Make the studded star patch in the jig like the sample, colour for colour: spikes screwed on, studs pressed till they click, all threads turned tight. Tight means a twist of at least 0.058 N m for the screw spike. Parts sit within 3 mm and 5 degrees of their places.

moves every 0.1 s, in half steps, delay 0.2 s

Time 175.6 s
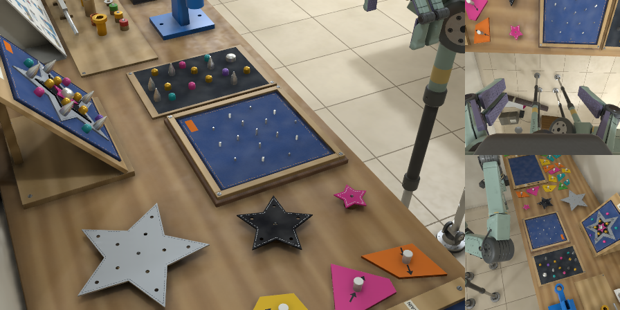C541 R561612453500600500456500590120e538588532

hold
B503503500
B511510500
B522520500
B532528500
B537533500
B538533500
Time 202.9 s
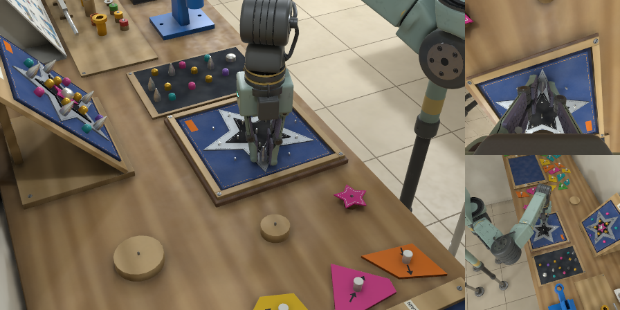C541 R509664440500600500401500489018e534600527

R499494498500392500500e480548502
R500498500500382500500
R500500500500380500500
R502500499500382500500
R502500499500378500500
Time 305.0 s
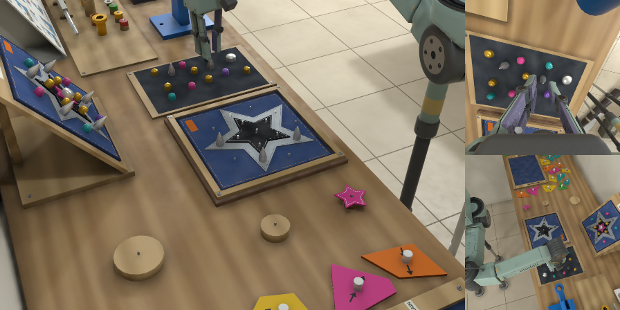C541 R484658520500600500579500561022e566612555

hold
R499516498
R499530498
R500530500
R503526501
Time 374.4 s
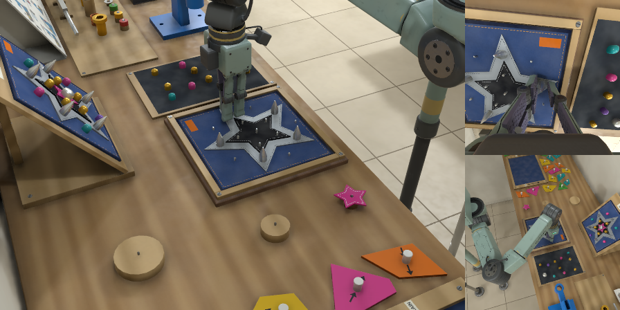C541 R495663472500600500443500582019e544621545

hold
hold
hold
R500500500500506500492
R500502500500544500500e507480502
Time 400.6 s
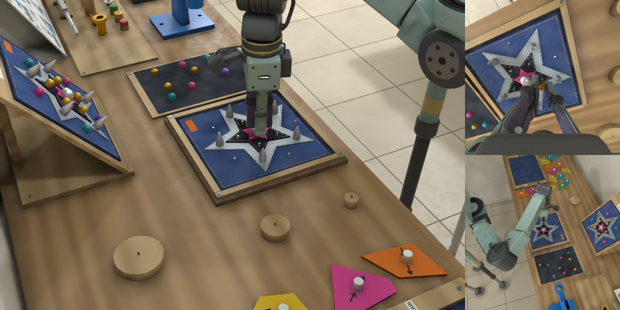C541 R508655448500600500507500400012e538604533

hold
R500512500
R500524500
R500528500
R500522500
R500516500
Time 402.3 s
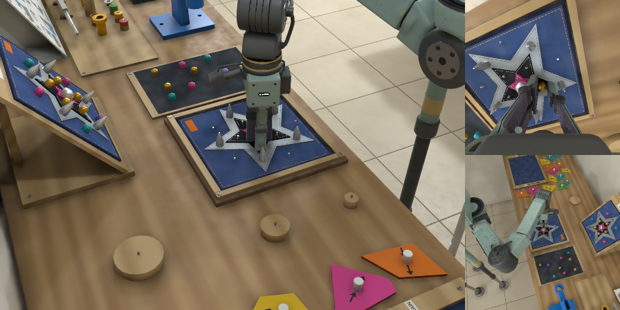C541 R508663449500600500507500400016e537608534

R500478500
R500476500500500500482
hold
R500498500
hold
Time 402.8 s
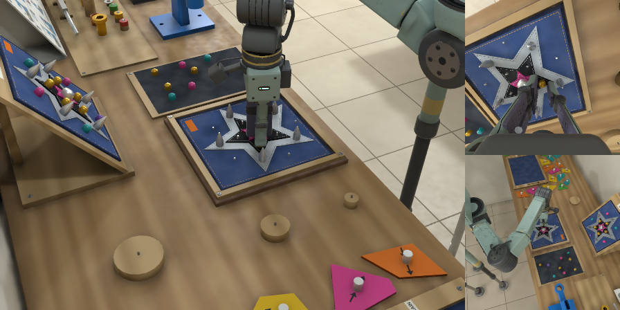C541 R508660448500600500507500400015e537606534

hold
hold
R501502502
R499506504
R500512506
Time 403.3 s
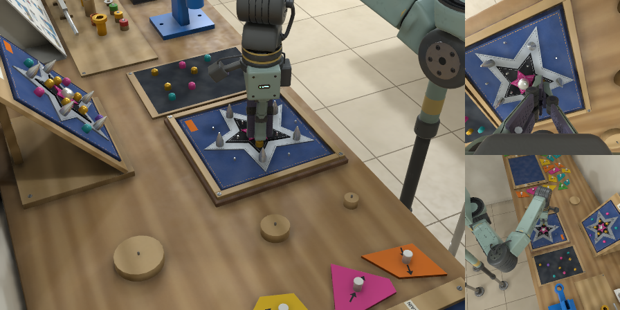C541 R508659448500600500507500400000e537606534

R499518504
R500520500
R500528500
R500532500
hold
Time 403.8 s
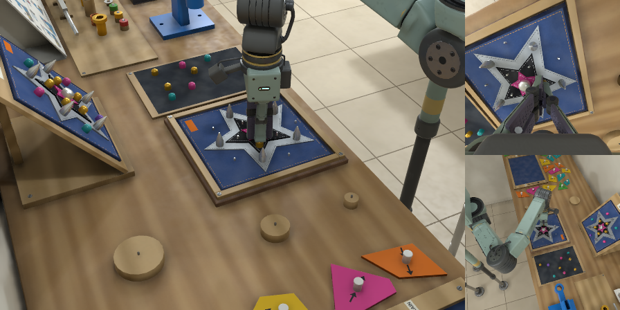C541 R508661449499600500507500400000e538607535

hold
R500508500
R500486500501500497521
R500472500
R501464504
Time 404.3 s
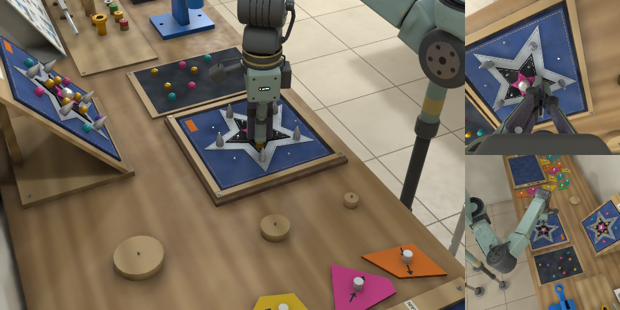C541 R508661449500600500507500400000e538607535

R498472515
R495480531
R496484554
R494488577
R493494599e560530559
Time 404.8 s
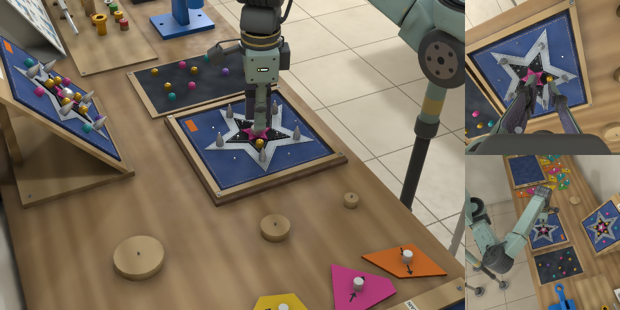C541 R508654454500600500507500400021e541604536

R490496612
R491502620e587508553
R491506626e596498546
R490510624
R491516620e576510531
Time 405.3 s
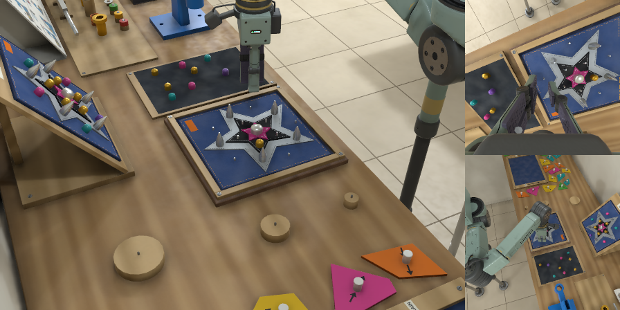C541 R506653479500600499507499400021e559610551

R493522605e569492519
R494526588
R494532562
R495534539
R498522520
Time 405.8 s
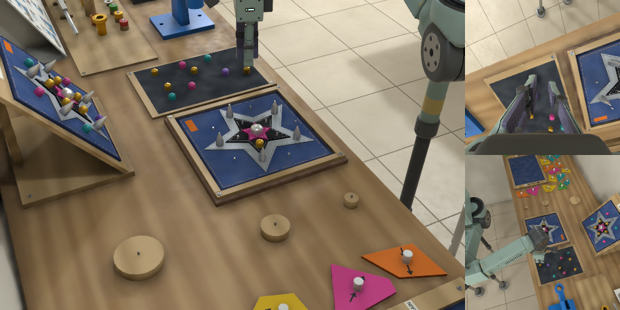C541 R504658511500600499507499400021e579611558

hold
hold
hold
R502512499
R502524499
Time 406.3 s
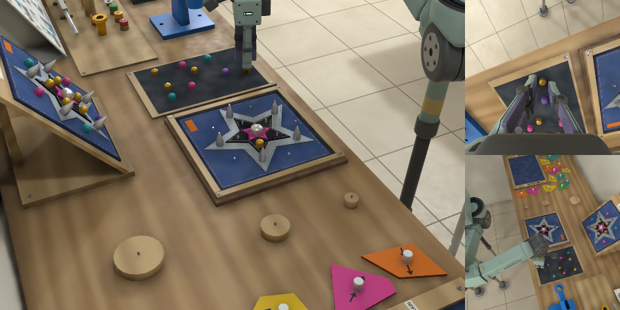C541 R504662515500600500507500400021e581615560

R500522500
R500514500
R499506498
hold
hold
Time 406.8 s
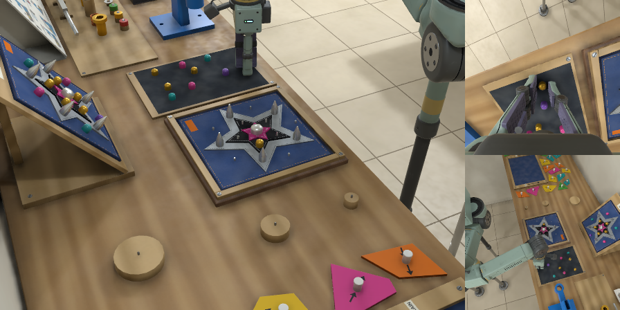C541 R504666515500600500507500400021e581616560

R500500500500500500487
hold
hold
hold
hold
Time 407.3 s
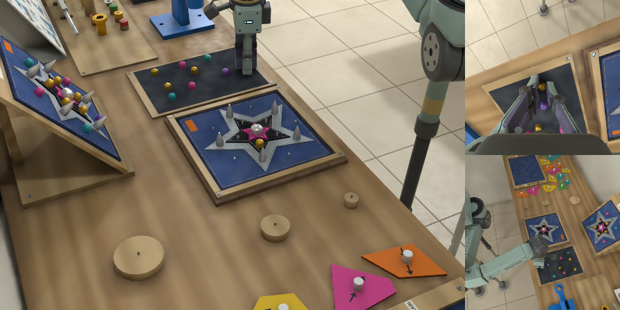C541 R504666515500600500507500400013e581616560

hold
R500500500500500500495
hold
hold
hold
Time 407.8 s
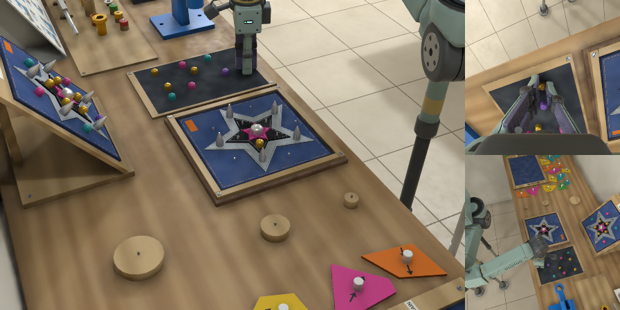C541 R504666515500600500507500400012e581616560

hold
R500482500
R501464497
R504454484500502500500
R508454464500504500500
R515460435500508500500
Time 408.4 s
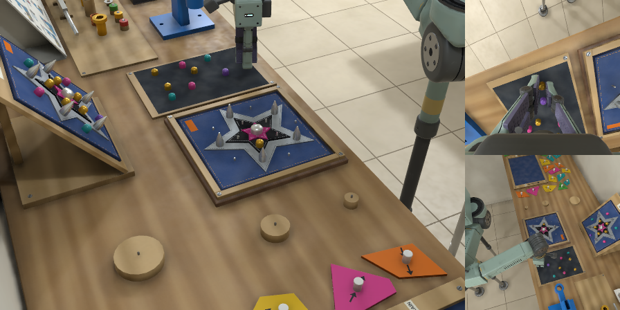C541 R504661514500600500507500400012e581615560

R520466408500510500500
R524478388499510498500
R528484374499512498500
R531492369497514499500e432468462
R529496370498514501500e417490461
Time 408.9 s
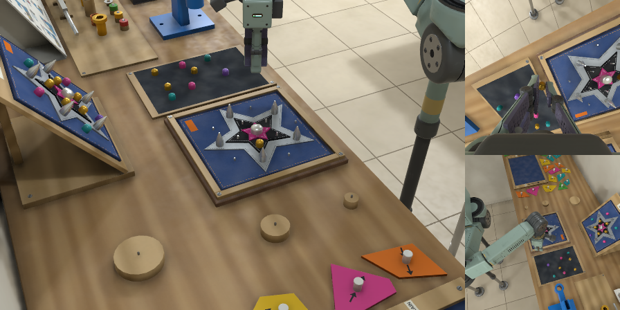C541 R509652492500600501498501400012e574605555

R525504384498512501500e418498458
R523510397497510499500e418510458
R516516424497508499500e436514468
R512518450e459508475
R505512475498502501500
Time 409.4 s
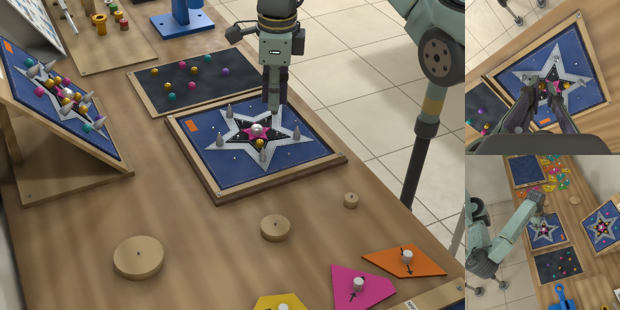C541 R516653461500600500487500401012e553601544

R502504493
hold
hold
R498514501
R498526501
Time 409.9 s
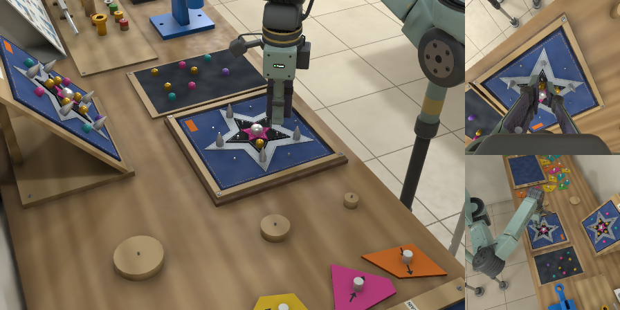C541 R517655456500600500486500401012e548601541

R500526500
R500522500
R499516498
R500512500
R500512500
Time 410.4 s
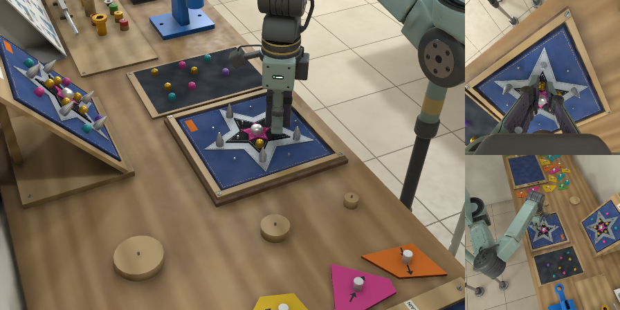C541 R517661456500600500486500401012e547603541

R500510500
R500506500
hold
hold
R500504500500500500510
R500504500500500500507
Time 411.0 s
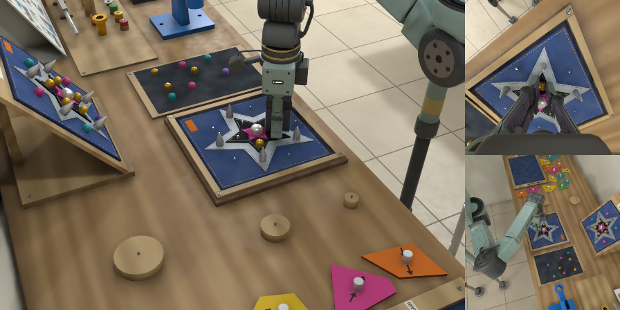C541 R516663456500600500486500401012e547604541

hold
hold
R500492500
R500478500
R500476500500500500481
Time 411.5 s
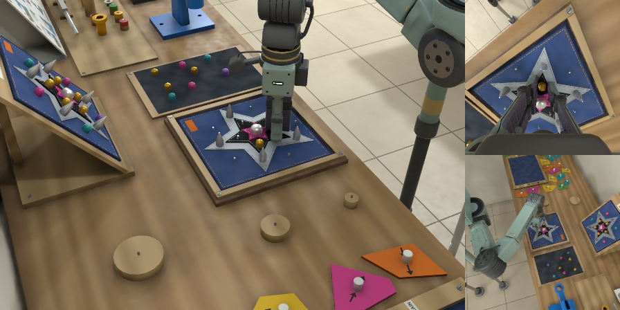C541 R517663456500600500486500401019e547604541

hold
hold
hold
hold
hold
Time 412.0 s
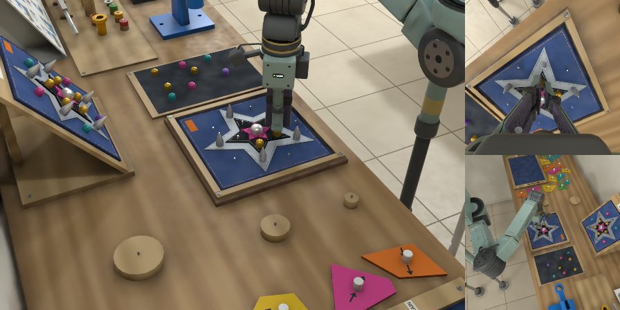C541 R517660456500600500486500401000e547603541

R501502502
R502506506
R502512506
R501516504
R501520502
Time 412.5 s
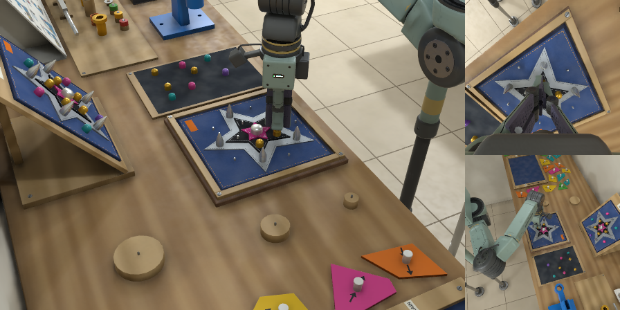C541 R517660456500600500486500401000e548603542

R500530500
R500532500
hold
hold
R501508502
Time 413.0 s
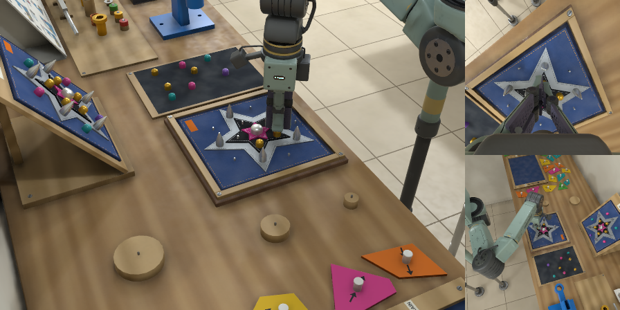C541 R517661457499600499486499401000e548604542

R499488503501500497521
R501472502
R499464503
R488472508502502499500
R474480518
R454484535500504500500
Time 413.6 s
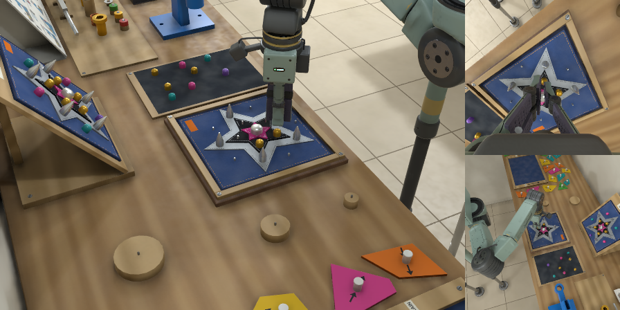C541 R517657457500600499486499401008e549602542

R434488552500506500500
R416492566500508500500
R407498573500508500500e499522509
R399502579501508502500e491524505
R394506583501508502500
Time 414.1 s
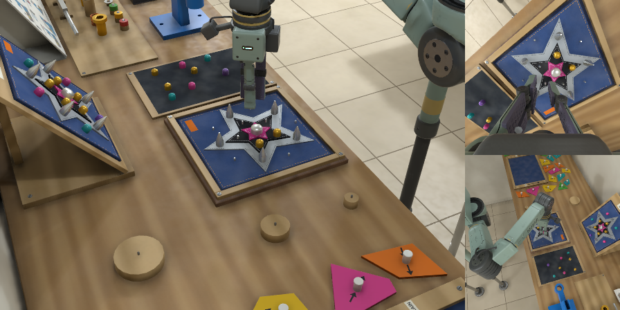C541 R505653466500600500482500402021e551603544

R394512583501508502500
R399516579501508502500
R409522570503508501500
R423526557503506501500
R443534540501504502500
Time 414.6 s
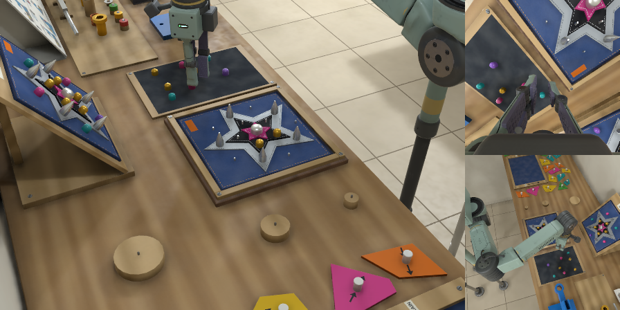C541 R478654487501600499475499403021e547609543

R466536525501504504500
R483524514
hold
R498500501
hold
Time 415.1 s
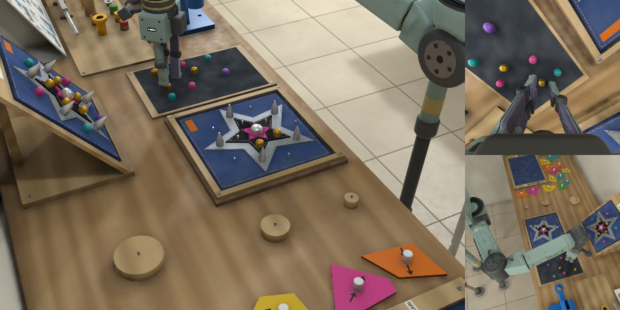C541 R463662499500600500470500405021e542613541

R500502500
R502512499
R502522499
R499522498
R499514498
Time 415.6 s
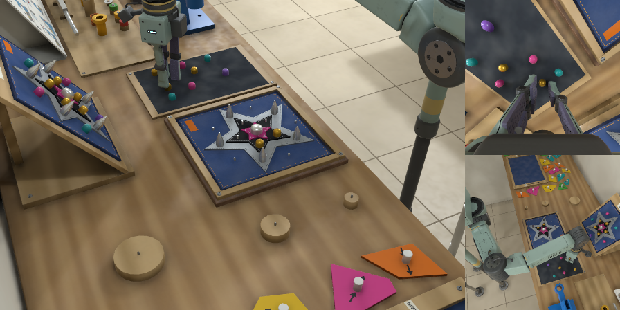C541 R463664500500600500470500405021e542614541

R500506500
hold
R500500500500500500487
hold
hold
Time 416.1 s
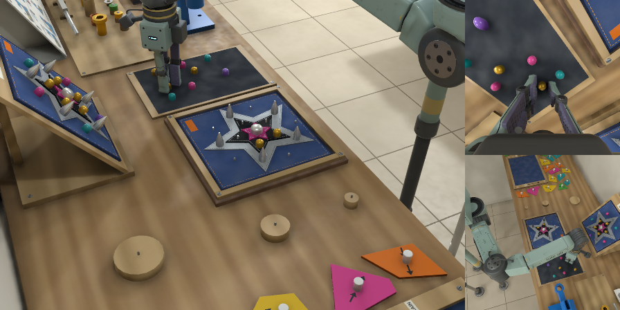C541 R462666500500600500470500405021e542615542

hold
hold
hold
R500500500500500500495
hold
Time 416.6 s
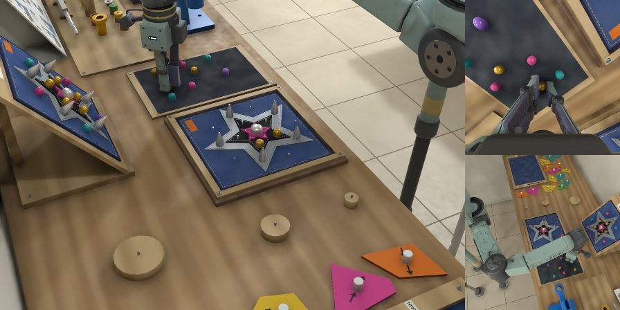C541 R462666500500600500470500405012e542615542

hold
hold
hold
R500482500
R502464499
R510452486500494500500
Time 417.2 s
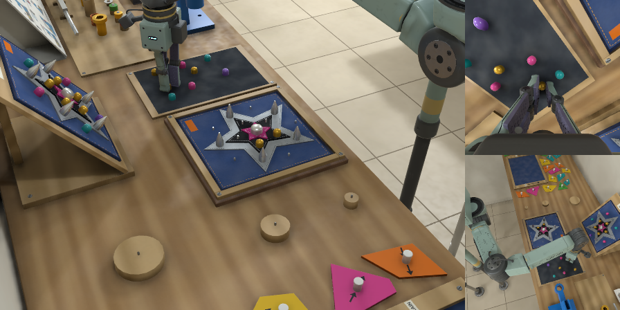C541 R462666500500600500470500405012e542615542

R523454472500486500500
R541460450500478500500
R557468428499470498500
R570476414499464498500
R577484403499458498500
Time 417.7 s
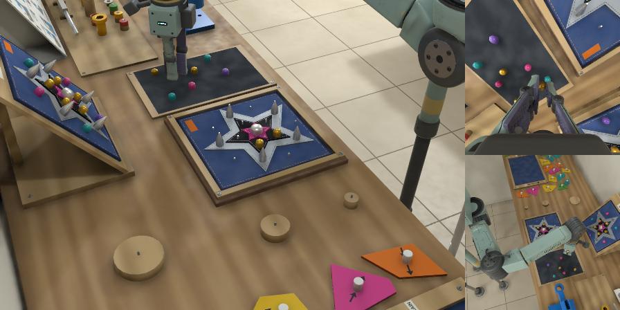C541 R469655491499600500482500402012e543610541

R580492400499456498500e486500488
R580498398499456498500
R574504406499460498500
R565510419499466498500
R547516442497476499500
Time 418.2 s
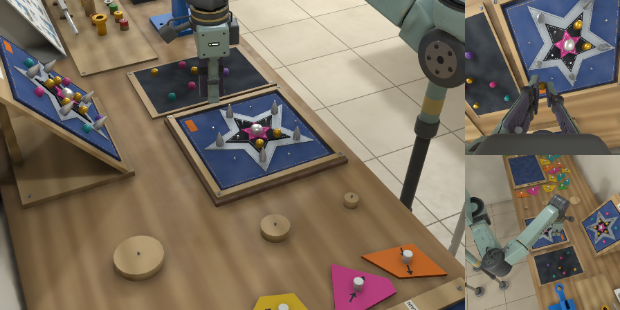C541 R487652468499600501517501401012e542607538

R531518459497482499500
R516512478
hold
hold
hold
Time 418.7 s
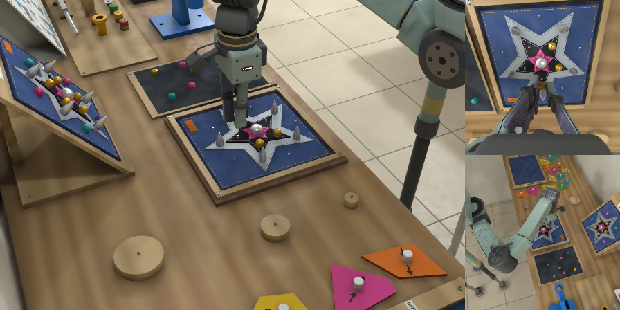C541 R499655454500600500537500407012e537608535

hold
R498514501
R498526501
R500528500
R500522500
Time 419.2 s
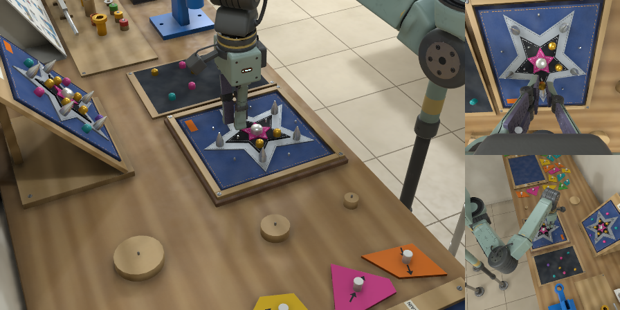C541 R499657454500600500537500407012e537609535

R500516500
R500514500
R500512500
R500510500
R500506500
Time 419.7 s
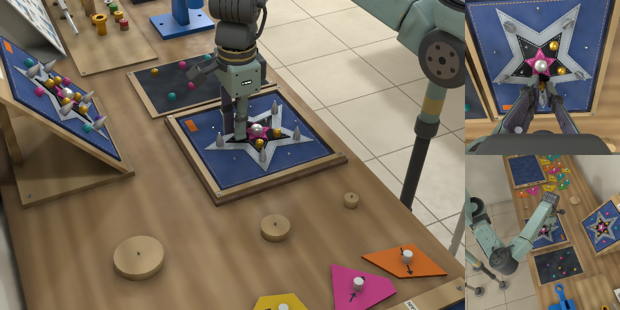C541 R499662454500600500537500407012e537611535

hold
hold
R500504500500500500510
R500504500500500500506
hold
R500500500
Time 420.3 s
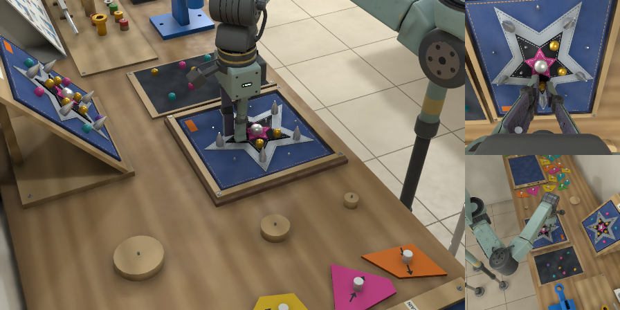C541 R499663454500600500537500407013e537612536

R500492500
R500478500
R500476500500500500482
hold
hold
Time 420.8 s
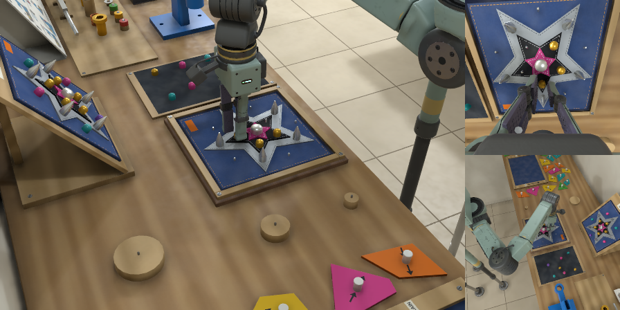C541 R499661454500600500537500407018e537611535

hold
hold
hold
R499502503
R497506505
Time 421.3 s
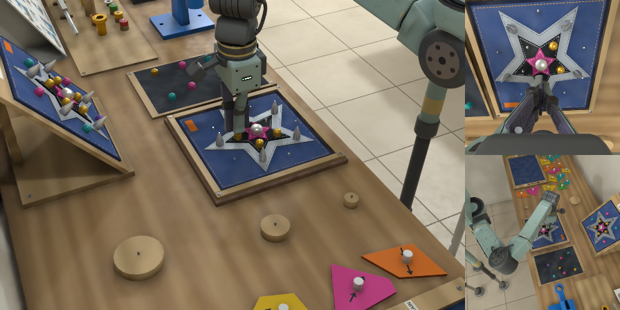C541 R499660454500600500537500407000e537610535

R497512505
R501516502
R503520501
R500530500
R500532500
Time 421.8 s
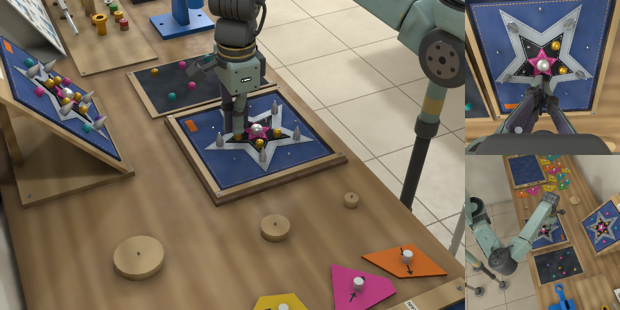C541 R498661455500600500537500407000e537611536

R500532500
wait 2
R500508500
R500488500501498497521
R501472502
R501464504
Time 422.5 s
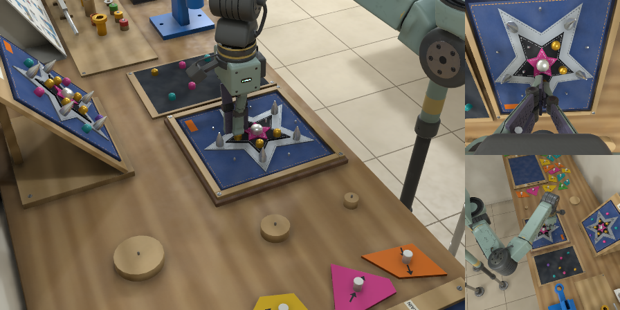C541 R498661455500600499537500407000e537611536

R495472512501498502500
R489480526500496500500
R480484552500490500500
R472488573500486500500
R465494590502482499500e542500535
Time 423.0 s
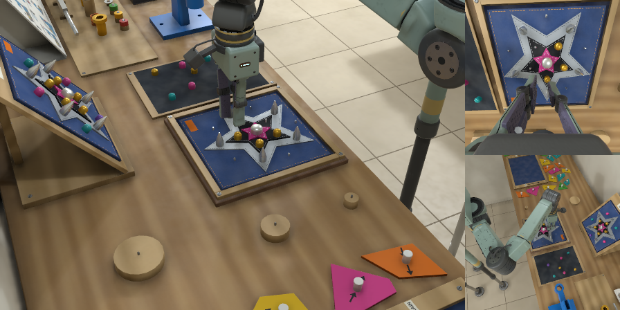C541 R497654458500600500539500408021e539608537

R460496602502480499500e546494534
R457500612500478500500e542508533
R454506617500476500500e537518531
R456512614500476500500e539500524
R458516609503478501500e533494517
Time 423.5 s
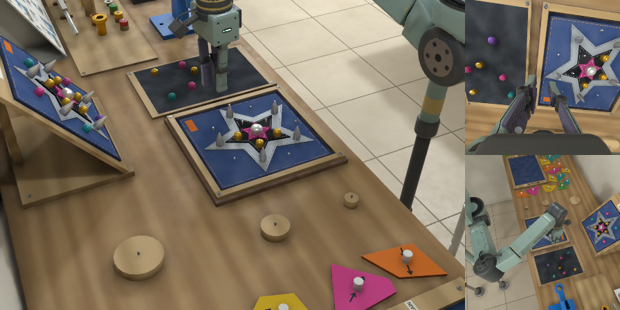C541 R488652482500600500554500416021e550610546

R462520595503480501500
R467528581501484502500
R476534560501488502500
R486534538503492501500
R493522517
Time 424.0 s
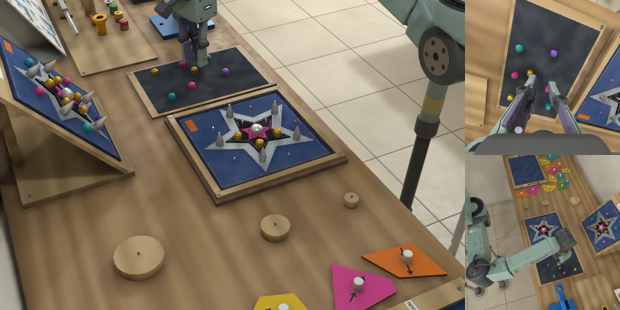C541 R477657510500600499569499427021e556613551

R497508505
hold
hold
R499512498
R501524497
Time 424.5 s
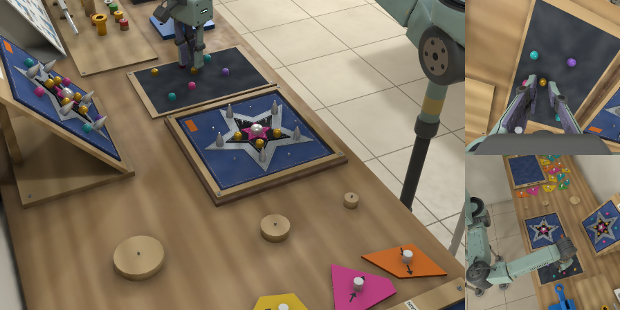C541 R475662515500600500571500430021e557616552

R502522499
R500514500
hold
R500504500
R500500500500500500487
